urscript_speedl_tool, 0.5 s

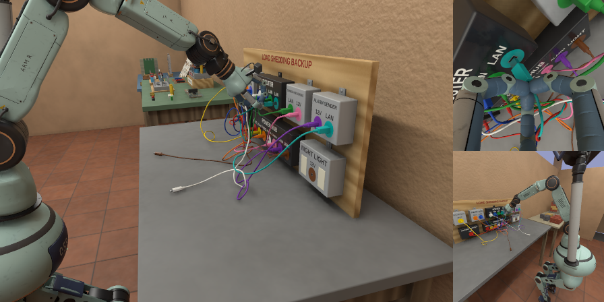R 103 214 961, 68 70 22, -61 71 -35, 1, tips 0 -7 130, 9 4 132, -9 3 133. Base. Camera 424, -1 35 93, 100 4 0

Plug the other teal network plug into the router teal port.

speedl(in_tool([0.004, -0.012, 0.013, 0.00, 0.00, 0.00]), a=5)
rq_move(255)
set_thumb([0.000, 0.000, 0.000])
set_index([0.000, 0.000, 0.000])
set_middle([0.000, 0.000, 0.000])
set_base([0.000, 0.000, 0.000])
